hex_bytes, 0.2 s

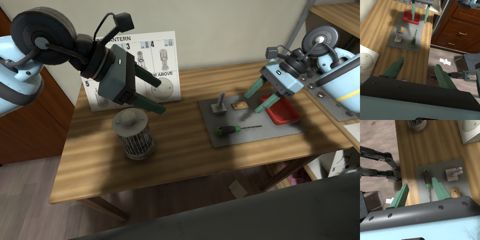R 238 379 371, -51 85 -14, -22 2 97, 61. L -53 264 280, 69 71 13, 18 1 -98, 80. Base. Head -12 52. Camera 1339, 0 79 61, 100 0 0

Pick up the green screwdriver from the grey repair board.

6348AB8AD7AD6AE824771800800800800800800465800800800800800
